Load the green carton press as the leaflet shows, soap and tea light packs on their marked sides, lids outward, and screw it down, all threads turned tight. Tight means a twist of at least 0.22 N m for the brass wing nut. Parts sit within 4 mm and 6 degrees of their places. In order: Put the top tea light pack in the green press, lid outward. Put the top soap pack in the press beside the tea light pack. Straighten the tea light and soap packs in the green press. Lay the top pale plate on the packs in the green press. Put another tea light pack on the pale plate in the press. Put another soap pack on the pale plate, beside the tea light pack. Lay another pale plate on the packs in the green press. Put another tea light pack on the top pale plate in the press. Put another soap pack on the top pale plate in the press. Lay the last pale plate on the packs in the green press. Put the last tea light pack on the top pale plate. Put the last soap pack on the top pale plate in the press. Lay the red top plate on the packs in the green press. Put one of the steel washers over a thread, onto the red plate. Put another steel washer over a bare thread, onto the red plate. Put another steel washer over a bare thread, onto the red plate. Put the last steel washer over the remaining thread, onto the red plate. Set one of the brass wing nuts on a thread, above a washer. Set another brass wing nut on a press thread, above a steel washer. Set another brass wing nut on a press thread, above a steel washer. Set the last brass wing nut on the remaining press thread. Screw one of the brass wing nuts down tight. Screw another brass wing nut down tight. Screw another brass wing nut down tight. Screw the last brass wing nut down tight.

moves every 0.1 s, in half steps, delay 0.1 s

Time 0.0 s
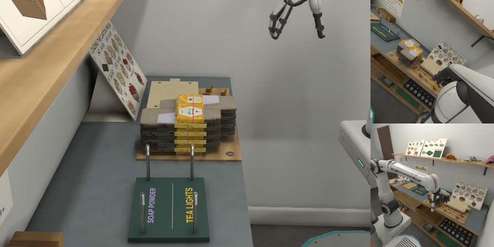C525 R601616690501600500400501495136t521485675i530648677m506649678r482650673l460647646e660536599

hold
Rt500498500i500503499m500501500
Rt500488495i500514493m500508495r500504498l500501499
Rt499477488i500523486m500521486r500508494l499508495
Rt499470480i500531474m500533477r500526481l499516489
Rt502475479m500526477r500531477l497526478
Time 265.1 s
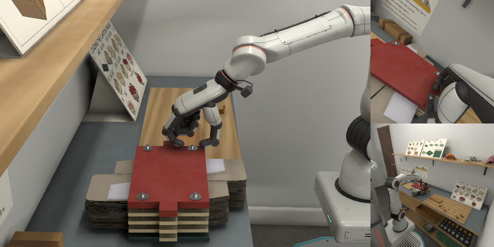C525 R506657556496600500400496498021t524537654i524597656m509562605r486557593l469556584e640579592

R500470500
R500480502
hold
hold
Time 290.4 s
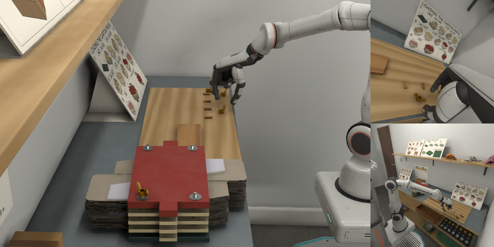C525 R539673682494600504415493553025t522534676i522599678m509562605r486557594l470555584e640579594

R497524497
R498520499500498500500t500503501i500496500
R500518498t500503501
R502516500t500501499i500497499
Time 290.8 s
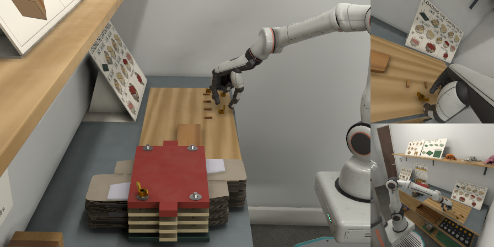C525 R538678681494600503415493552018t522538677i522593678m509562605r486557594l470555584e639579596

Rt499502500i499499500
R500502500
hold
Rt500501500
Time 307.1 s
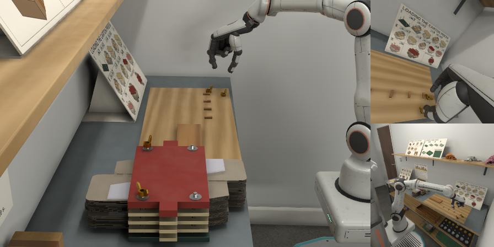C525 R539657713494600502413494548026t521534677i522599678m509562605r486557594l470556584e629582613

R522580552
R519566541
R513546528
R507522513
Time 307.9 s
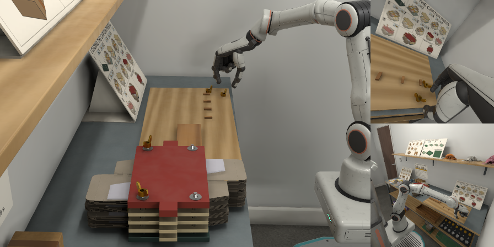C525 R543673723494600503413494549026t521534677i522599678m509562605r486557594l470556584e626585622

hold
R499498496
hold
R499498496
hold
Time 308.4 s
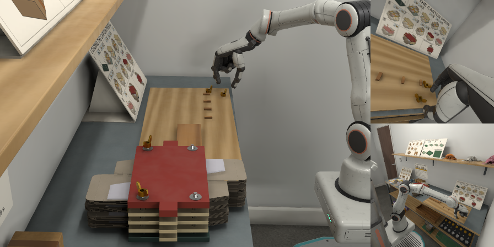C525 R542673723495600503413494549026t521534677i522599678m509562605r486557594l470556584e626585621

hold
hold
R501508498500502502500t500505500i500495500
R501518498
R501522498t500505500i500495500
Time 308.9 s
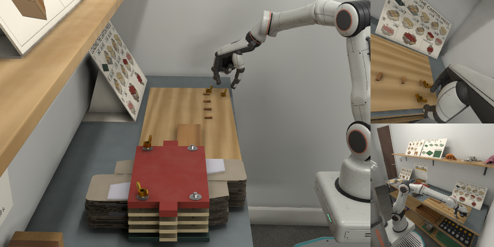C525 R543675723494600503413493550020t521537677i522596678m509562605r486557594l470556584e626585621

R502520500502500500500t500501500i500498500
R502518500t500505499i500495499m499500498r500500498l500500499
R500516498t500501500i500499500m499500500r500500499l500500501
Rt500504499i500496499m500500499r500500499l501500500
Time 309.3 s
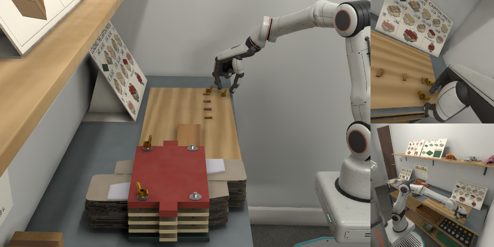C525 R543679723494600504413493550014t521541676i522592678m509562604r486557593l469556584e626585622

Rt500500501i499500500m500500501r500500501l501500501
Rt500503499i500497499r499500500l501500500
Rt501506499i501494499m500500497r500501496l500500497
Rt500502500i500499500m500501501r500500501l500500501
Rt499501501i499499501r500500502l500500501
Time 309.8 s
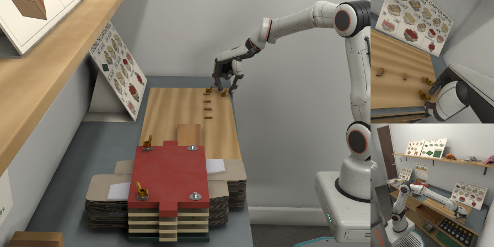C525 R543680723494600504413493550008t522546676i523588677m509561603r486557591l470556583e626585622

Rt499501501i499499501m500500503
Rt500503500
Rt500505500i500495500
Rt500504500i501495500
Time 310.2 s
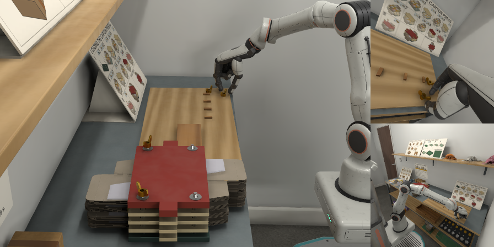C525 R543680723494600504413493550006t521547676i522587678m509562606r486557594l470556585e626585622

Rt500504500i501495500
Rt500504500i501495500
Rt500504500i500495500
Rt500504500i500495500
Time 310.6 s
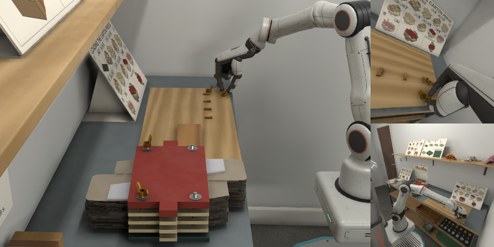C525 R543680723494600504413493550000t522552677i523581678m509562606r486557594l470556585e626585622

Rt500504500i501495500
Rt500504500i501495500
Rt500502499i500497499m500500499r500500499
Rt501506498i501494497m500500496r500500496l501500496
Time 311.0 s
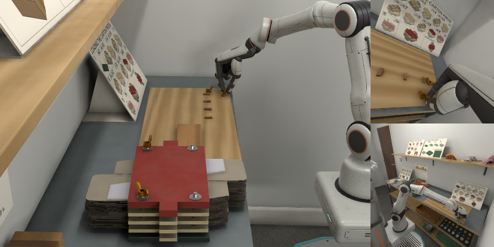C525 R543679723494600504413493550000t522555677i523577679m509562606r486557594l470556585e626585622

Rm500499495
Rt500508498i501493498m500500495r500500496l501501496
Rt500507498m500500495r500500496l501501496
Ri501492498m500500495r500501496
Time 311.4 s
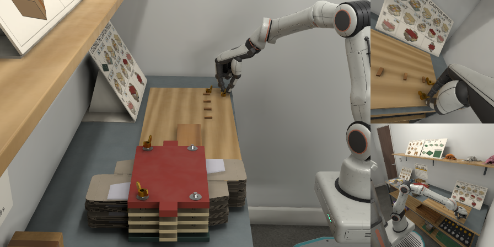C525 R543680723494600504413493550000t521556677i523577678m509561600r486557589l470556580e626585622

Rt501506498m500500496r500501496l500501497
Rm500500496r500501496l500501497
hold
R501496498m500501497r500501497l500501498
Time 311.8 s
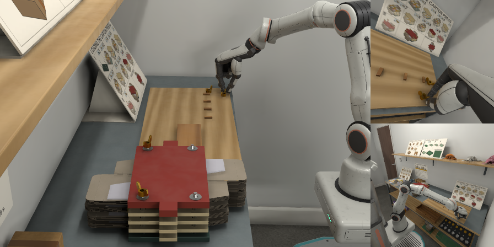C525 R543680723494600504413493550000t521556677i523576679m509562594r486558584l469558576e626585622

R501484498
R502466500m500501498r499502498
R500438500
R500416498
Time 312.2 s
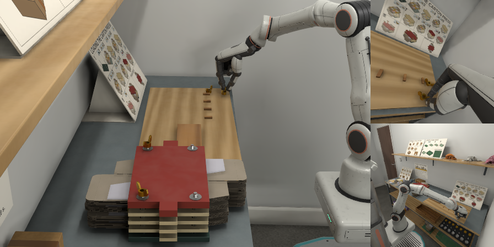C525 R543675723494600504413493550000t521555677i523576678m509563592r486559582l469559574e627584621

R500398498
R500394494
R497400478
R490408459500498500500
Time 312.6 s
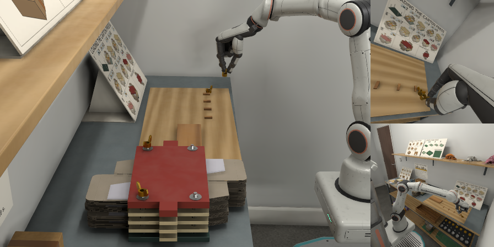C525 R542656723494600504414493550000t521555677i523576678m509563591r485560581l469559574e628583618

R482440430500496500500
R476470407
R474490397498496499500
R474496397498494499500
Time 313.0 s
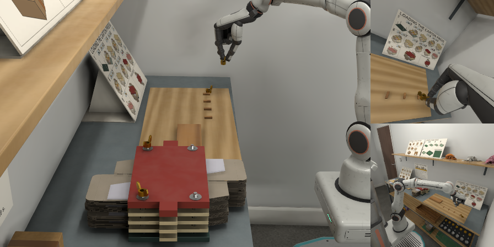C525 R538642706493600504413492548000t521555677i523576678m509563591r485560581l469559574e633580605

R474500397498494500500
R473500393498494500500
R473500393500494500500
R474498397498494500500
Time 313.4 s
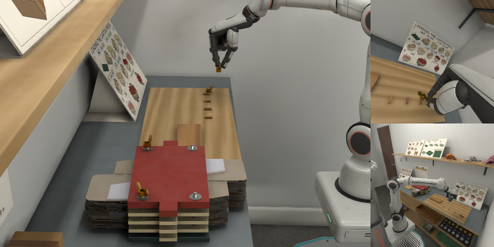C525 R532642683494600504411492544000t521555677i523576678m509563591r485560581l469559574e641579594

R474498399498494499500
R474500399498494499500
R474500397
R474498397498496500500
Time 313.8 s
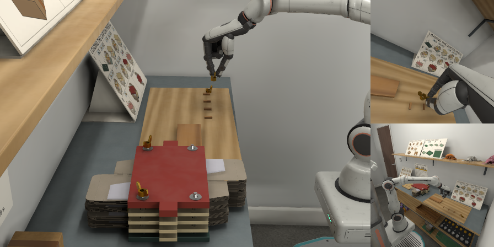C525 R526642661494600504409493541000t521555677i523576678m509563591r485560581l469559574e648579589

R474498397498494500500
R474500399496494501500
R476500397496494501500
R478500398498494499500
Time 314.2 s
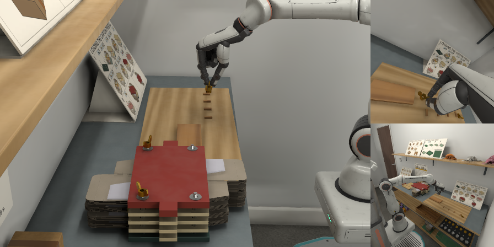C525 R521642641493600504408492538000t521555677i523576678m509563591r485560581l469559574e653579588

R480498398498494499500
R482500395498494500500
R484500395498494500500
R487500398496494501500
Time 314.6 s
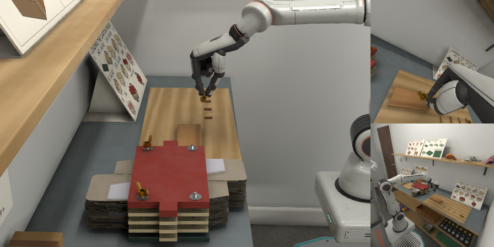C525 R516642615494600504406493534000t521555677i523576678m509563591r485560581l469559574e656580592

R490498397496494501500
R492498395498494499500
R494500396498494499500
R496500396
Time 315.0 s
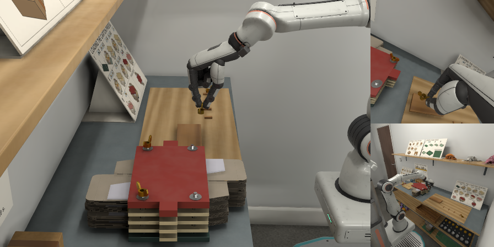C525 R513642591494600504405493531000t521555677i523576678m509563591r485560581l469559574e654579595

R496498396498494500500
R496500394498494499500
R496502396498494499500t502507498
R495500398496494499500
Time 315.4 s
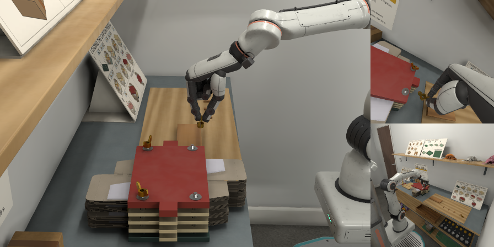C525 R513642567494600503404493528000t521555677i523576678m509563591r485560581l469559574e647579595

R495498398496494499500
R495498398498494500500
R496500394498494500500
R496500396498494499500
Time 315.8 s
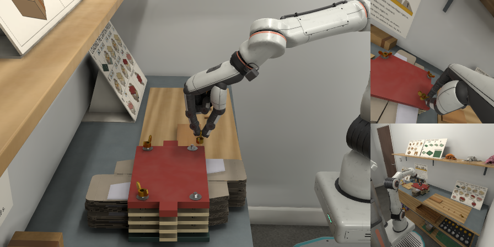C525 R511642547493600503403493524000t522555677i523576678m509563591r485560581l469559574e640579592

R496498396498494499500
R495498400498494500500
R495504400498494500500
R496510404
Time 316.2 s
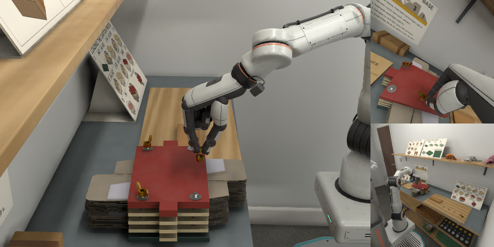C525 R510642521493600503402493520000t522555677i523576678m509563591r485560581l469559574e628580582

R496520429496496499500
R495526458
R498518484
R501504498
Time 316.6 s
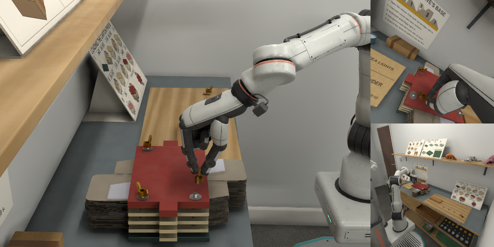C525 R509646507494600502402494518000t522555677i523576678m509563591r485560581l469559574e623582576

hold
hold
hold
hold
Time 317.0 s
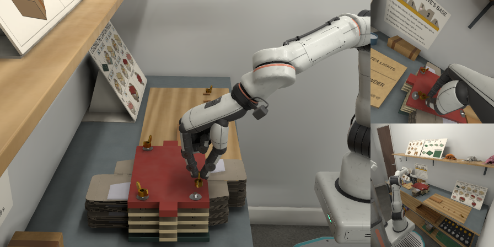C525 R509647507494600501402494518000t522555677i523576678m509563591r485560581l469559574e623582576

R501498504
R501498506
hold
hold
hold
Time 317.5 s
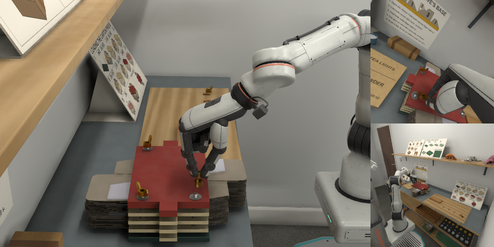C525 R509647507494600501402494518000t522555677i523576678m509563591r485560581l469559574e623582576

R497502488500500502500
R493506473499500502500
R494508475499500502500
R497506488
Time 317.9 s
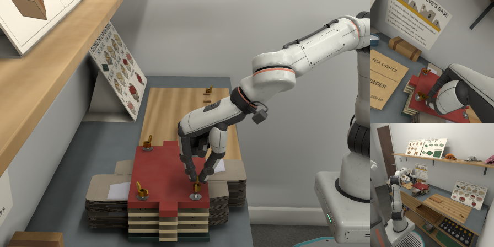C525 R508649502493600501402493518000t522555677i523576678m509563591r485560581l469559574e621583573

R500504498
R502504500498502500500
hold
R502500501498502500500
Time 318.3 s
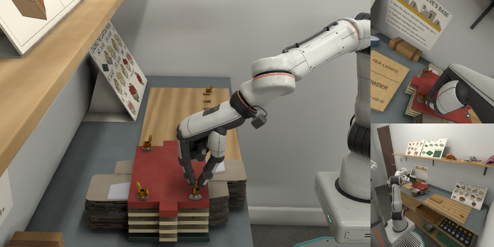C525 R508650502492600500402493519000t522555677i523576678m509563591r485560581l469559574e621583573

R501498504500504500500
R503498503500504500500
R502498501500504500500
hold
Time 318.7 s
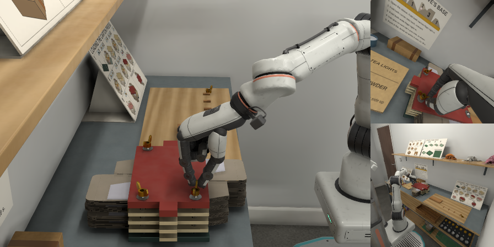C525 R508650502492600500403492522000t522555677i523576678m509563591r485560581l469559574e621584573

R502498501500504500500
hold
R502500501500504500500
R502500501500504500500
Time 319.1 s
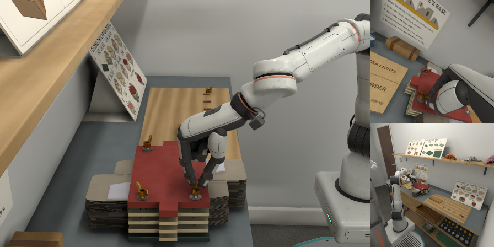C525 R508650502492600500403492525000t522555677i523576678m509563591r485560581l469559574e620584572

R502498501500504500500
R500498502500504500500
R502498501500504500500
hold
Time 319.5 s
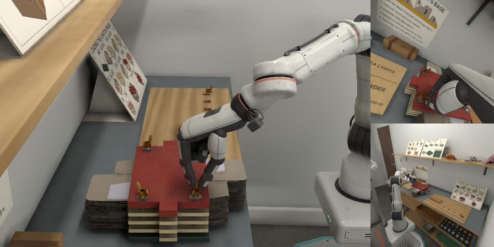C525 R508651502492600500404493527000t522555677i523576678m509563591r485560581l469559574e620584571

R502498501500504502500
hold
R502498501500504500500
hold
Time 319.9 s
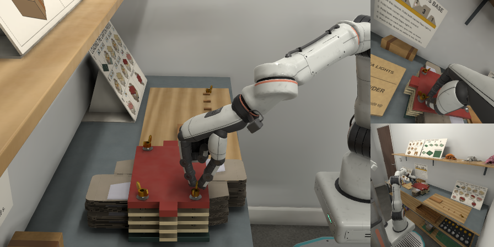C525 R508651502492600501405492530000t522555677i523576679m509563591r485560581l469559574e619584570

R502498501500504500500
R502500501500504500500
R502500501500504500500
R502500501500504500500
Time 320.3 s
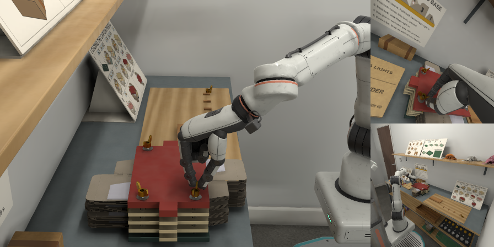C525 R508651502492600501406492533000t522555677i523576679m509563591r485560581l469559574e619585570

R502500501500504500500
R502500501500504500500
R502500501500504500500
hold
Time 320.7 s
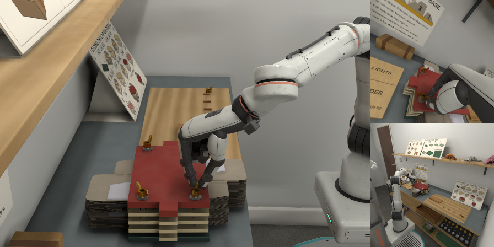C525 R508651502492600501407492536000t522555677i523576679m509563591r485560581l469559574e618585569

R504500501500504500500
hold
R502502501500504500500
hold
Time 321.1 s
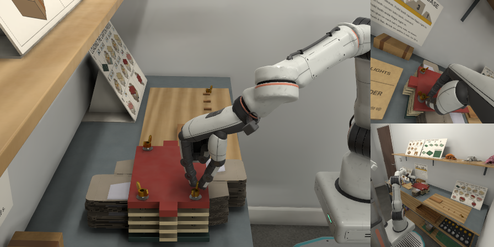C525 R509651502491600501408491538000t522556677i523576679m509563591r485560581l469559574e618585568

R502502501500504498500
R502502501500504498500
R502502501500504500500
hold
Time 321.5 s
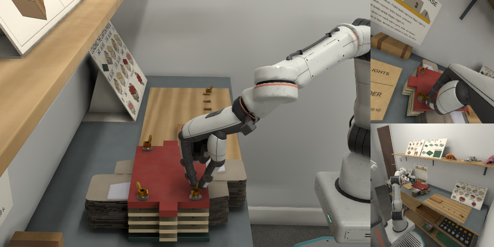C525 R509651502492600501409492540000t522556677i523576679m509563591r485560581l469559574e618586568

R502502501500502500500
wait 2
Rt501503499i501497499
Rt501500500i500499500
Rt500499500i500501500
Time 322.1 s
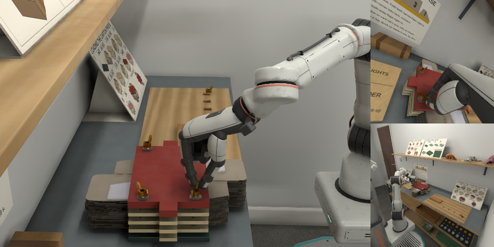C525 R509651501492600502409492542000t522555677i523577679m509563591r485560581l469559574e617586567

Rt500498500i500501500
Rt500497500i500502500
Rt500497500i499503500
Rt500492500i498511499m500498504r500498503l500499502
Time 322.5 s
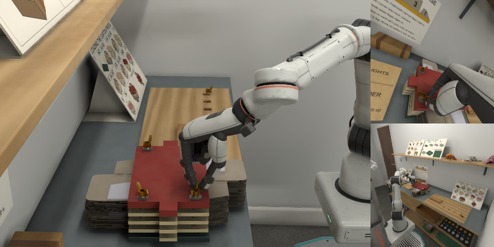C525 R509651501492600502409492542000t522553677i523579679m509563591r485560581l469559574e617586567

Rt499487500i498514499m500499507r500498506l500500504
Rt500484500i499517500r500499505l501498507
Rt500488500m500500503r500500503l501499504
Ri500506500m500500503r500500503l500500502
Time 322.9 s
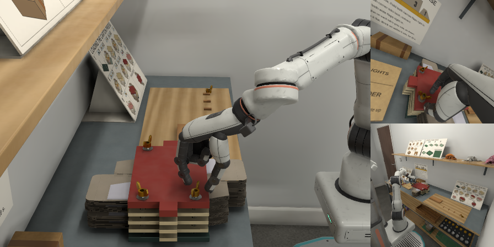C525 R509651501492600502409492542020t521538677i522595678m509562598r486558587l469557580e617586567

Rm500500503r500500503l500500502
Rm500500503r500500503
Rm499500503r500500503
Rm499500503r500500503l501499501
Rm500500503l501499501
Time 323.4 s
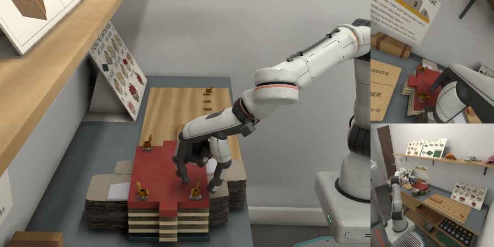C525 R509651501492600502409492542025t521534677i522599678m509561604r486558593l469556583e617586567

Rm500501503r500499502l501499501
R502496501l501499501
R502486501
R502470501
R501460504
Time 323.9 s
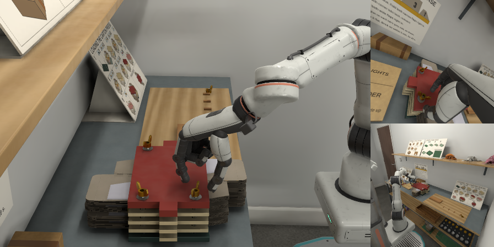C525 R509648501492600502409492542026t521534677i522599678m509562605r486557594l470555584e618586567

R501460504
R500472502
hold
R502498501
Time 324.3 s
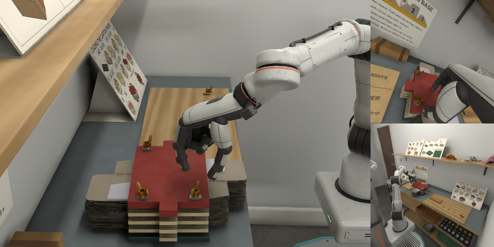C525 R509642502492600502409492542026t521534677i522599678m509562605r486557594l470555584e617586567

hold
hold
R504498530
R506498563
R509496591500502500500
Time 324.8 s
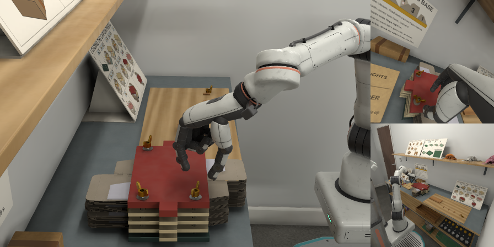C525 R509643506492600502409492542026t522534677i522599678m509562605r486557594l470555584e620584572

R510498603
R512498611500502500500
R512498611
R512498611502502500500
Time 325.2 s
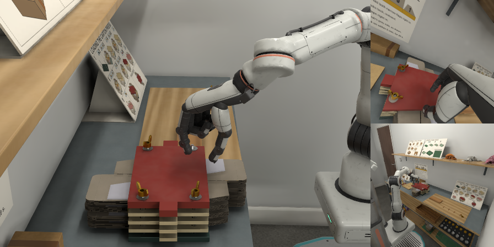C525 R511643528492600501410492543026t522534677i522599678m509562605r486557594l470555584e631580585

R512498611502504500500
R510498611
R509498609
R512498611502502500500
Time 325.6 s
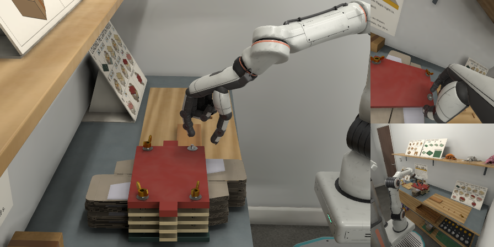C525 R513643552492600501410493544026t522534677i522599678m509562605r486557594l470555584e642579593

R512498611502504500500
R509498609
R509498609
R511498609504504501500
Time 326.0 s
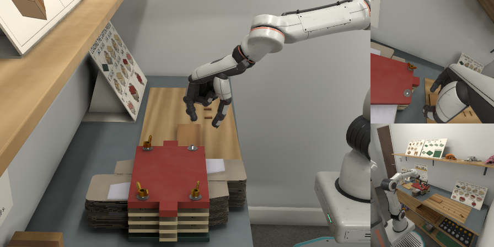C525 R515643577493600501411493545026t522534677i522599678m509562605r486557594l470555584e652579596

R512498611
R509500609
R509498607502502500500
R511500609502504500500
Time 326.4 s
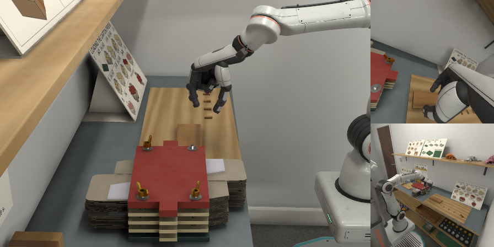C525 R517643601493600502411493546026t522534677i522599678m509562605r486557594l470555584e657580593

R509498609
R509498609
R509498609
R509500609502504501500
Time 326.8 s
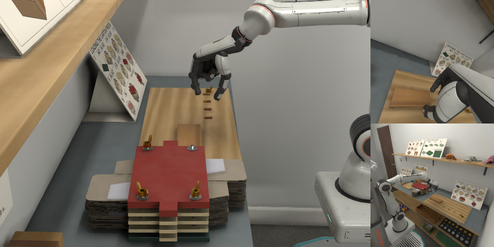C525 R519643622494600502412494547026t522534677i522599678m509562605r486557594l470555584e657580590

R510500611
R509500609504504499500
R509500607
R509500609
